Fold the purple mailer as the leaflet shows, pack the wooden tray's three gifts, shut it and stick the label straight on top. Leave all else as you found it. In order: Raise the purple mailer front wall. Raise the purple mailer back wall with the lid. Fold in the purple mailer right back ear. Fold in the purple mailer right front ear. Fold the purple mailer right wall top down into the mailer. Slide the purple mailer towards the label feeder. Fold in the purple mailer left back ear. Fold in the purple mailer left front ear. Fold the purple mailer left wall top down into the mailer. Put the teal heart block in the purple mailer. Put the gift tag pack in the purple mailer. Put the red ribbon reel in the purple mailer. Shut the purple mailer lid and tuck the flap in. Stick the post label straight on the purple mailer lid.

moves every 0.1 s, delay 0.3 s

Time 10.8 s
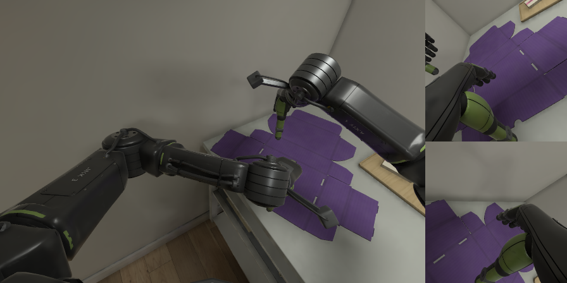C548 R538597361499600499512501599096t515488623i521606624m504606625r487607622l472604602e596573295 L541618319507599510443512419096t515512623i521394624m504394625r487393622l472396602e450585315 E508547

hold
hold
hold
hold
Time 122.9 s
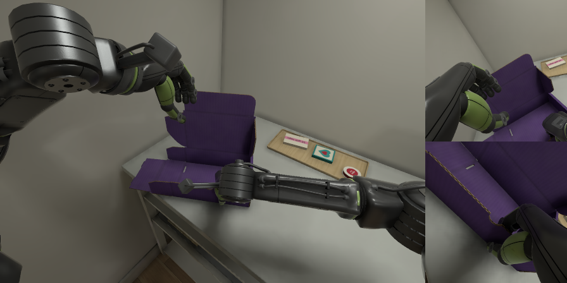C540 R508627336500600497495503600000t517541624i523554625m505551625r488548621l473550609e584571292 L486550333530592527475534409035t515478624i521428625m504428625r488428621l472425609e400552308 E517539

L502500499499501501500
L501499499
hold
hold
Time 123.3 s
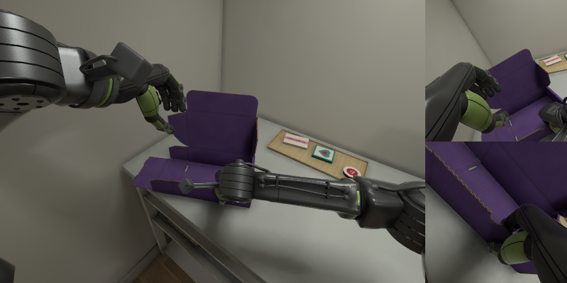C540 R508627336500600497495503600000t517541624i519554625m505551625r488547621l473550609e584571292 L484550329530592526475534409035t515478624i521428625m504428625r488428621l472425609e398552306 E517539

Rt500530484i501480490r500497499
hold
L502498498
hold
hold
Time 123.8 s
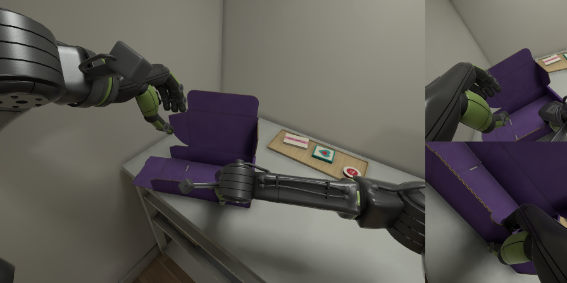C540 R508627336500600497495503600000t516541624i519554625m505551625r488547621l473550609e585571292 L484550329530592526474534409035t515478624i521428625m504428625r488428621l472425609e398552306 E517539

R502498498
R506498494500502500500t499530484r501496498
R511498490500503500500
R516499486500504500500
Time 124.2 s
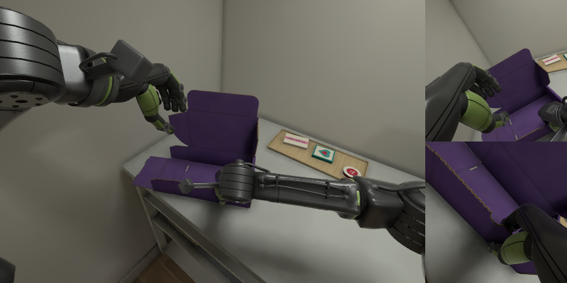C540 R508627336500600497495503600000t516541624i519554625m505551624r487547621l473550609e585571292 L484550329530592525474533409035t515478624i521428625m504428625r488428621l472425609e398552306 E517539

R520499483500506500500
R525498479500507500500
R529498476500508500500e523499488
R534499472499510500500e526498485
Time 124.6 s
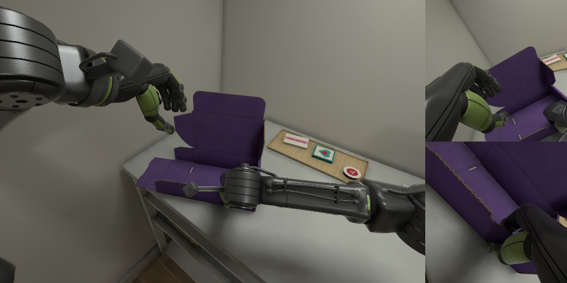C540 R513626332500600497500503600000t516541624i519554625m505551625r487547621l473550609e590572289 L484550329530592525474533409035t515478624i521428625m504428625r488428621l472425609e398552307 E517539

R537499469499511500500e529500481
R538499469500511500500t498530484e530502478
R538499470500510500500e527500477
R535500472499510500500
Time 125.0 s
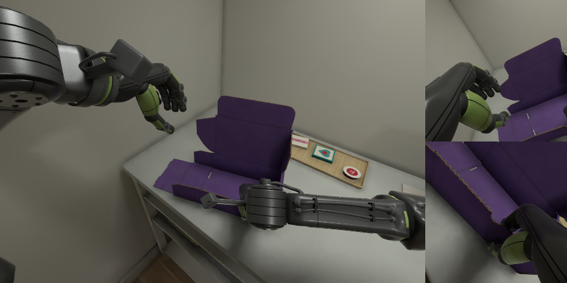C540 R527626321499600497513503599000t516541624i519554625m505551624r488547621l473550609e602572282 L484550329530592525474533409035t515478624i521428625m504428625r488428621l472425609e398552306 E517539

R531499475499509500500
R526499479500507499500
R522499483500506499500
R517500486499505500500
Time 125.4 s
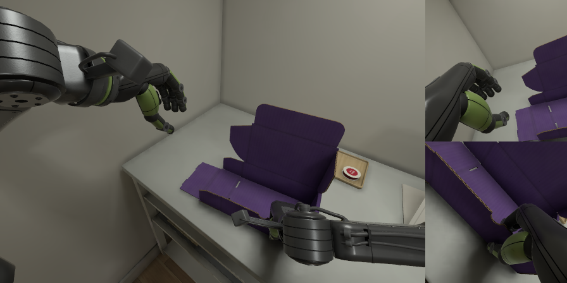C540 R544626308498600497530504595000t516541624i519554625m505551625r488547621l473550609e614572272 L484550329530592526474534409035t515478624i521428625m504428625r488428621l472425609e397552307 E517539

R513500489500504500500
R507499494500502500500
hold
Rt497530485i500479490
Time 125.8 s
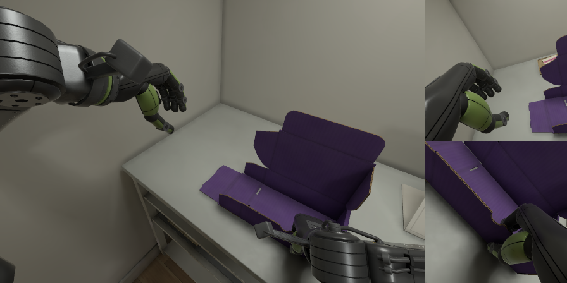C540 R552626302499600497537503593000t516541624i519554625m505551625r488547621l473550609e620573265 L484550329530592526474533409035t515478624i521428625m504428625r488428621l472425609e397552307 E517539

hold
hold
Rt497530484i498481491r501497499
B500500499
